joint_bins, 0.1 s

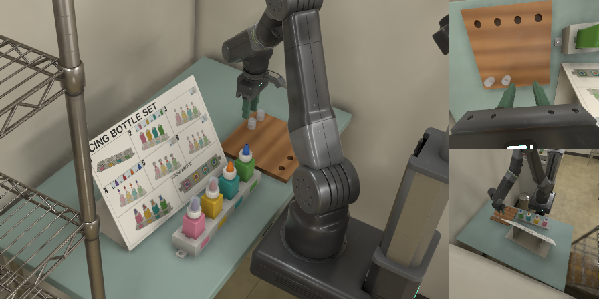R joints 33 40 92 1 48 -33, 419 -313 126, 0 1 -100, 2 100 1, 37. Torso joints 487. Base. Camera -210 1024 1242, 35 -67 -65, -86 -51 6

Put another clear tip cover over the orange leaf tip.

131 136 121 128 127 125 85 128 128 128 128
